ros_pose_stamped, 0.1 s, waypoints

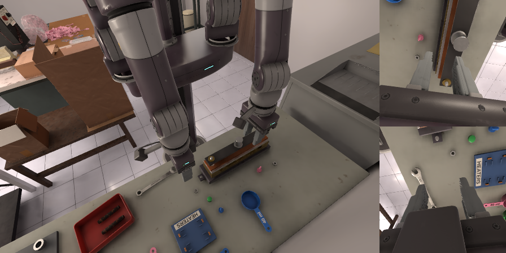R 392 -181 968, -1 0 -100, 100 0 -1, 55. L 415 66 978, 0 1 -100, -100 1 0, 35. Base. Camera 632 -238 1436, -60 25 -76, 48 87 -9
right_pose: {position: {x: 0.3923, y: -0.1813, z: 0.9683}, orientation: {x: -0.707, y: -0.707, z: 0.003, w: 0.003}}
right_gripper: {position: 0.0552}
left_pose: {position: {x: 0.4150, y: 0.0659, z: 0.9785}, orientation: {x: -0.705, y: 0.709, z: 0.002, w: 0.005}}
left_gripper: {position: 0.0347}
base: {forward: 0.0000, left: 0.0000, turn_left: 0.000}

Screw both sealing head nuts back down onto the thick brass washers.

right_pose: {position: {x: 0.4156, y: -0.1672, z: 0.9576}, orientation: {x: -0.709, y: -0.705, z: 0.002, w: 0.002}}
right_gripper: {position: 0.0342}
left_pose: {position: {x: 0.4677, y: 0.1266, z: 0.9668}, orientation: {x: -0.708, y: 0.706, z: 0.004, w: 0.006}}
base: {forward: 0.0007, left: 0.0000, turn_left: 0.000}
